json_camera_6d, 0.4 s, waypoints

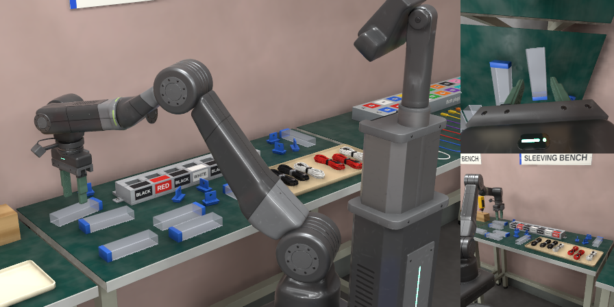R -396 106 1663, 1 94 35, -75 -23 63, 55. Base. Camera 739, -1 -94 -35
{"arm": {"position": [-0.396, 0.106, 1.663], "rotation": [-0.666, 0.265, -0.698, -0.746, -0.228, 0.625], "gripper": 0.055}, "base": [0.000, 0.000, 0.000]}

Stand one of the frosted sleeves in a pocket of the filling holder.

{"arm": {"position": [-0.396, 0.110, 1.665], "rotation": [-0.666, 0.265, -0.698, -0.746, -0.228, 0.625], "gripper": 0.055}, "base": [0.000, 0.000, 0.000]}
